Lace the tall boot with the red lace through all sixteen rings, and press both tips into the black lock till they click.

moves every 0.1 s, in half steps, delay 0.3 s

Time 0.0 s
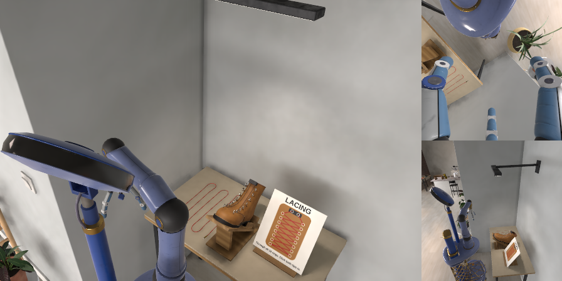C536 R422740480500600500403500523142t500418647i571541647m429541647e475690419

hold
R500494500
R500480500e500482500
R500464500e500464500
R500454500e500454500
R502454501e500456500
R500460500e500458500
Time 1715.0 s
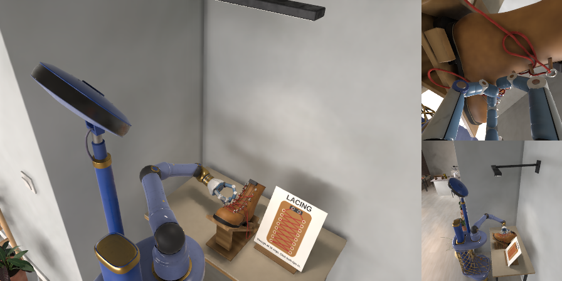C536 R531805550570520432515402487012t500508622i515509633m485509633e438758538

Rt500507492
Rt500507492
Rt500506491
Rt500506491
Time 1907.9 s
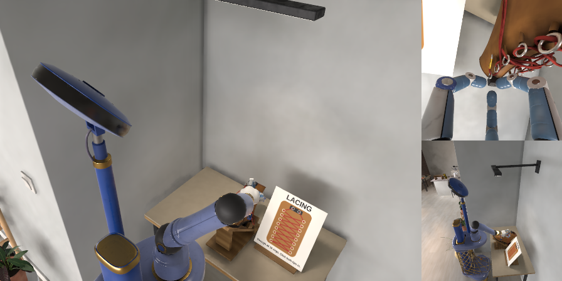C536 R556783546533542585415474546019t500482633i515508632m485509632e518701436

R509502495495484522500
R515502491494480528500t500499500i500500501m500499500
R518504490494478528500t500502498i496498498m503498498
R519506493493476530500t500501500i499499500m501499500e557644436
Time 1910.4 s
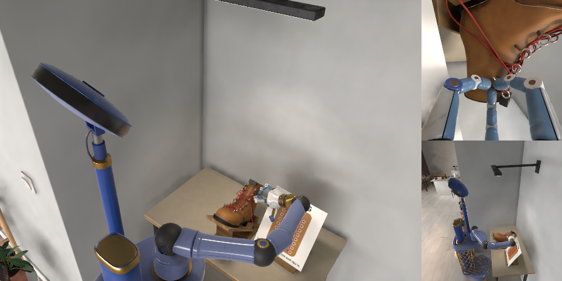C536 R563794547441546566446416510007t500491636i511506632m489506632e550761442

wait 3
Rt500507499
Rt500510494
Rt500510494
Rt500510494
Rt500510493
Rt500510493
Rt500509493
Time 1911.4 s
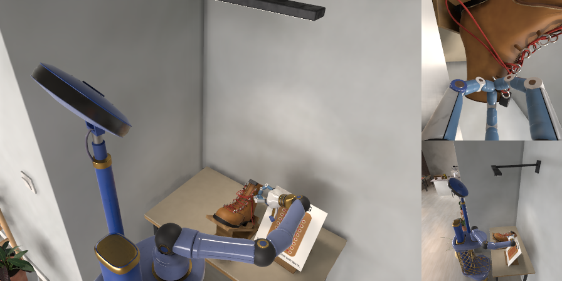C536 R563794547441546566446416510002t500499633i511507632m489507632e550761442

Rt500509493
Rt500509493
Rt500509492
Rt500508492
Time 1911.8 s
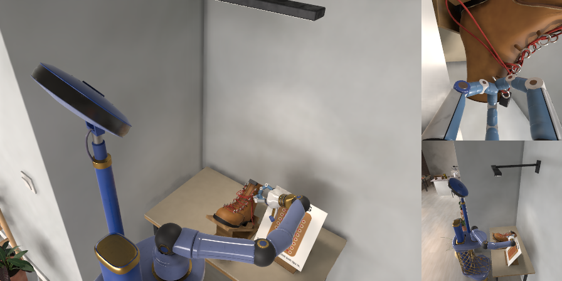C536 R563794547441546566446416510009t500507628i513508633m487508633e550761442

Rt500508492
hold
Rt500507491
Rt500507491
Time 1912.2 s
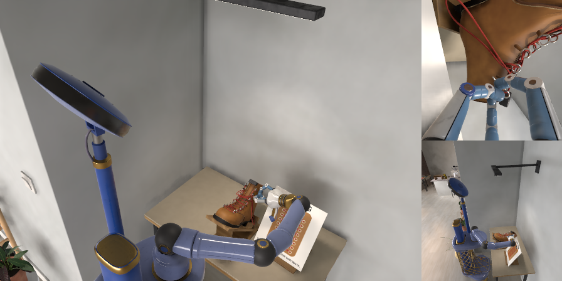C536 R563794547441546566446416510013t500517619i512506632m488507632e550761442

Rt500506491
Rt500503494
hold
Rt500501497
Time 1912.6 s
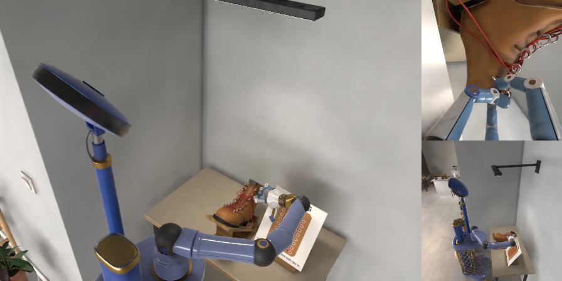C536 R563794547441546566446416510018t500525609i511506632m489507632e550761442

Rt500501497
Rt500501497
hold
Rt500499499
hold
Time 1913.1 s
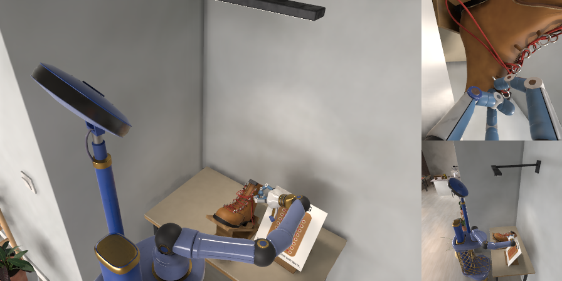C536 R563794547441546566446416510020t500528602i511506632m489507632e550761442

Rt500499499
Rt500500498
R495502498t500500498
R490504498
R492506499
R495504502
R497502503t500500501
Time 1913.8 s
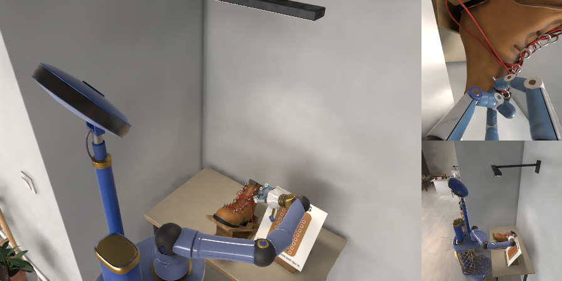C536 R562794547441546566446416510020t500527599i511506632m489507632e549762441

hold
Rt500500498
Rt500499498
hold
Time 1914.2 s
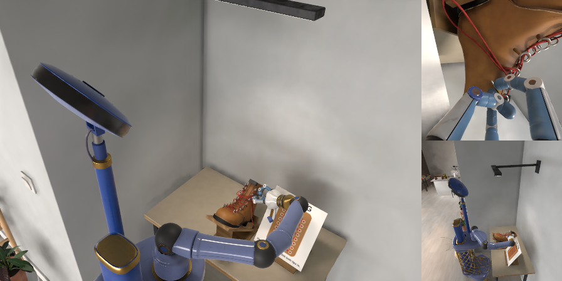C536 R561795548441546566446416510020t500527599i511506632m489507632e549762441

Rt500500499
R497500501
R497502503t500501500
Rt500500501
R499500502t500500502
R497500501t500500502
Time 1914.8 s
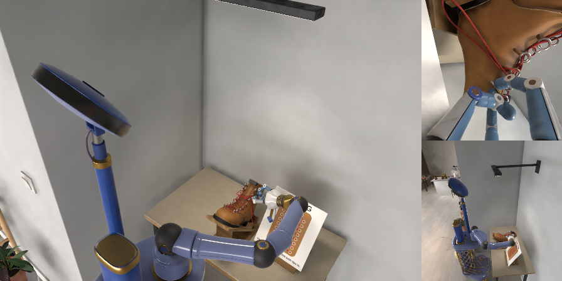C536 R561795548441546566446416510019t500527597i511506632m489507632e549762441

R497502503
Rt500500498
R498502504t500499498
hold
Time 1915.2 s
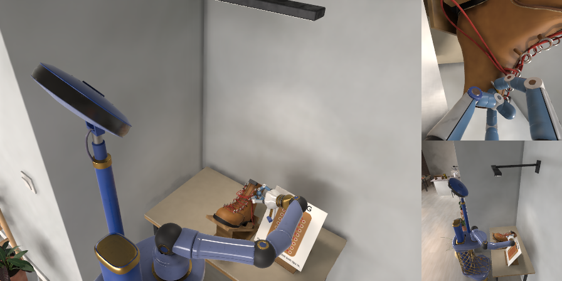C536 R560796548441546566446416510019t500527600i511506632m489507632e549762441

R500500500
R500498500
Rt500501500
Rt500501501
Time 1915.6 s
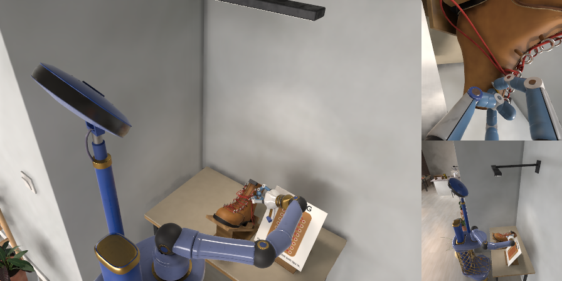C536 R560796548441546566446416510019t500526598i511506632m489506632e549762441

hold
Rt500501502
hold
Rt500499499
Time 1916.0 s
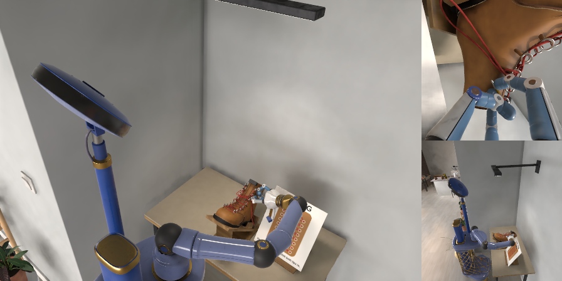C536 R560796548441546566446416510019t500527598i511506632m489506632e549762441

Rt500499499
Rt500499499
Rt500500499
hold
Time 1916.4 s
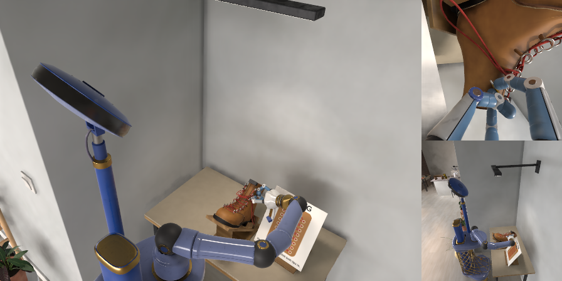C536 R560796548441546566446416510019t500527599i511506632m489506632e549762441

hold
Rt500500501
hold
Rt500501502
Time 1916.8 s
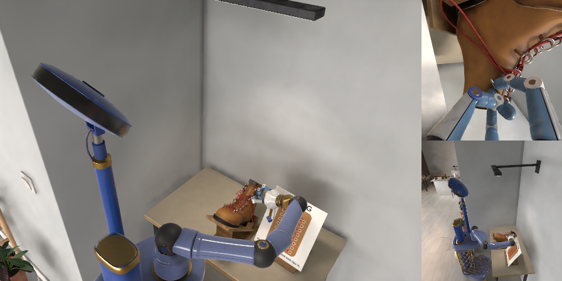C536 R560796548441546566446416510019t500527597i511506632m489506632e549762441

hold
Rt500500499
Rt500499499
hold
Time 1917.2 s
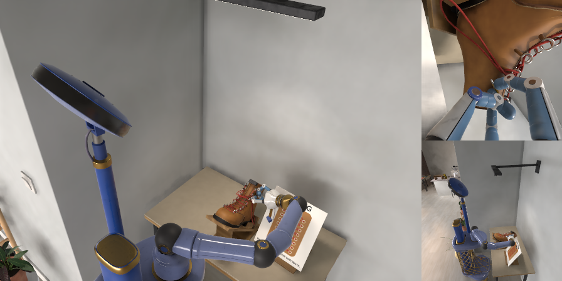C536 R560796548441546566446416510019t500527599i511506632m489506632e549762441

Rt500499499
Rt500500499
Rt500501500
hold
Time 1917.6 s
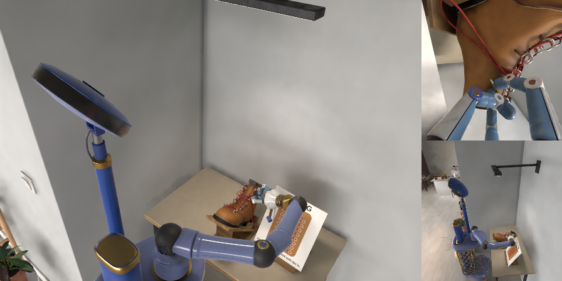C536 R560796548441546566446416510019t500527598i511506632m489506632e549762441

Rt500501502
hold
hold
Rt500499499
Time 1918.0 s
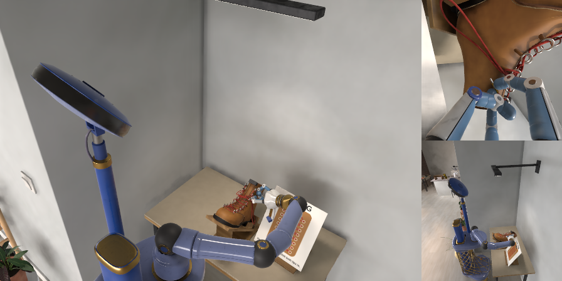C536 R560796548441546566446416510019t500528598i511506632m489506632e549762441

Rt500499499
hold
Rt500500499
hold
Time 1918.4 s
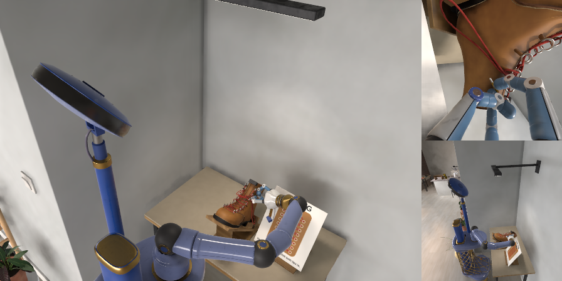C536 R560796548441546566446416510019t500527599i511506632m489506632e549762441

hold
Rt500500501
hold
Rt500501502
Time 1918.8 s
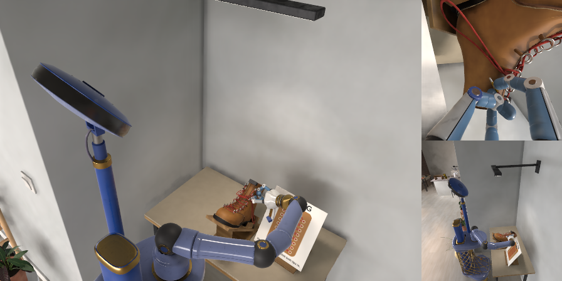C536 R560796548441546566446416510019t500527598i511506632m489506632e549762441

hold
Rt500500498
Rt500499499
hold
